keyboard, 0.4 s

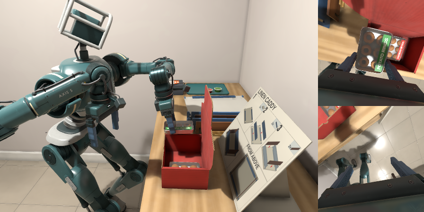R -186 401 692, 0 100 0, -40 0 -92, 110. L 46 444 830, 24 97 0, -7 2 -100, 79. Base. Camera 587, -1 40 92, 100 2 0

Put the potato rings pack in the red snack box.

L> x6 B 21 -58 0.0
